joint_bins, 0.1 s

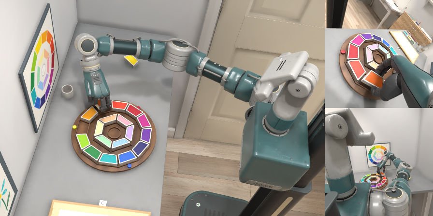R joints 85 23 -68 48 111 -107 -94, 608 -110 62, -1 1 -100, -58 81 1, 30, tips 15 23 124, 24 67 126, 6 68 125, -10 42 56, -22 42 51. Torso joints 573. Base. Camera 359 693 1181, 2 -60 -80, -98 -19 11

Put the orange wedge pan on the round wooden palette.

126 129 128 130 127 130 129 40 128 128 128 128 128 128 128 128 128 128 128 128 128 128 128 128 128 128 128
